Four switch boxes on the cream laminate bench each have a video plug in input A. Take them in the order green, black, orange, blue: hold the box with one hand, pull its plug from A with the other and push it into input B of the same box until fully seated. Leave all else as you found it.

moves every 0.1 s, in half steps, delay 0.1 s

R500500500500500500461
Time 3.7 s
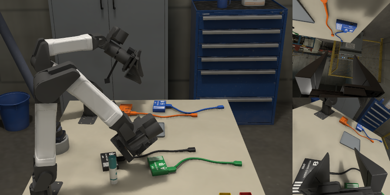C524 R481666558498547588576444532075 L494654650582557495506500600075

R513502498497498494500 L510496490500508503500
R534502494491496483500 L525492471500518503500
R559504488483492472500 L547482446500532506500
R580508481476488462500 L568474416501546507500
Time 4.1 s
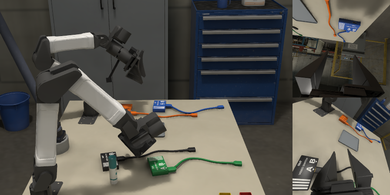C524 R485666557500551586571440535036 L497654646580558489514500599075

R587512471473484459500 L581474394503554508500
R583514464470480459500 L581484380504556510500
R572514458471478464500 L568504373506552511500
R563512455473476468500 L555514366506550508500
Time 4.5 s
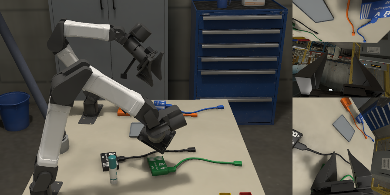C524 R501668551506565576548431555036 L512650625567564463548501588075

R557512450471476472500 L541520361504548507500
R552512447473476473500 L531522357506546506500
R546510447474476478500 L515526358506542506500
R539510449476474482500 L504530361506540506500
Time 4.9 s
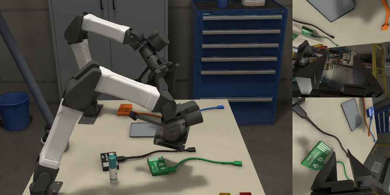C524 R511669542509576564523436573036 L519654597550568446573501569075

R535510450477474483500 L493536364507540504500
R529510450479474485500 L484540364507540504500
R525510449480474486500 L473544367507538504500
R525512449479474488500 L463550372506534503500
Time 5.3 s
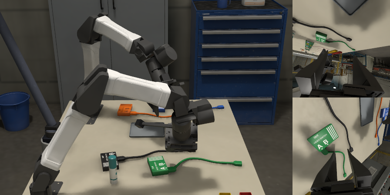C524 R518671532507584554502446584036 L517661571531572438588502547075

R521514450482474490500 L455554377506532503500
R515512456483476492500 L452556389506530503500
R511514466486482494500 L459550410504524501500
R507516479490488496500 L470544440503516500500
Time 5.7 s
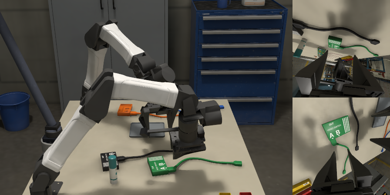C524 R521672524505589545484457589036 L508671548516575436596503528075

R503516489 L483530466501508499500
R501510493 L494514483
hold
hold
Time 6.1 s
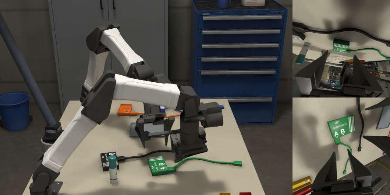C524 R522674522505590542480459589036 L505676542513575435597502523075

L500508497
R500510497 L500520486
R500514497 L501532476
R497518497 L500542475500498500500
R497522497 L500540477499498499500
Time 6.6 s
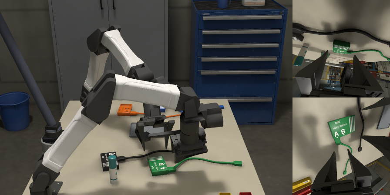C524 R522675522505590542480459589036 L505679540513575436597502522075

R496524499 L501534484
R496520499500500500500 L500532494
R496518501 L497534503501500501500
R496514504 L496534507503500503500
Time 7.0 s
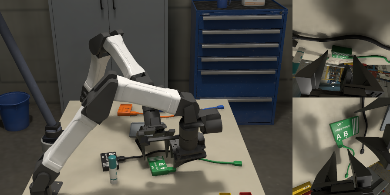C524 R521679522504590542481459589036 L505685537514574435597502523075

R499510504501500499500 L493528504506500503500
R499506504 L494518503
L499518507504498501460
L497516506503500503460
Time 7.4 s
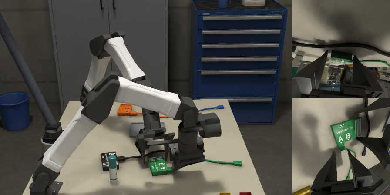C524 R520682523504590543481459589036 L505688538514575435597502523075

L496518507503500503460
L493518504506500503490
L494518506506500503490
L496518507506498503490
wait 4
R499508513500500500500
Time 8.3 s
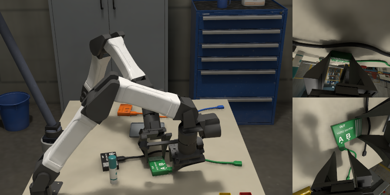C524 R520683523504590543481459589036 L505688537514575435597502523055

R497518520499498499497
R496524518
R497526511
R497528506497500503500
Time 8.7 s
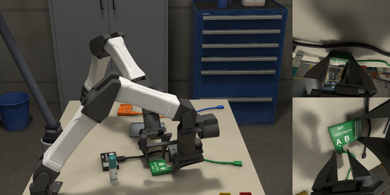C524 R519686526504590542479459589033 L505688537514575435597502523055

R497528503
R496528499496500501500
R496526496496500501500
R494528497494500503467
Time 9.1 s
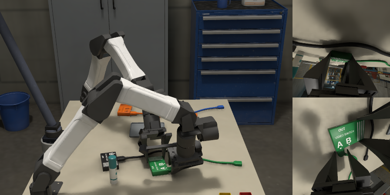C524 R519688526504591542479460589033 L505688537514575435597502523055

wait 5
R518514501499498493500 L464558543523502517500
R541502504500500483500 L427596580541504532500
R567488512504500470500 L384634621561508549500
R605468521509500453500 L339664659578512566500
R684414535517500411500 L280670668582526585500
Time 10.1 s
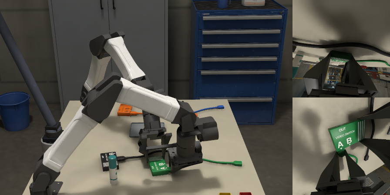C524 R520688525505591541480460590021 L504689538512576436597503522055

R742370547526500380500 L239668673583536601500
R673404541520500414500 L290666669583524584500
R494470514506498500500 L366660663581496560500
R387526496491498561500 L419636631565484539500
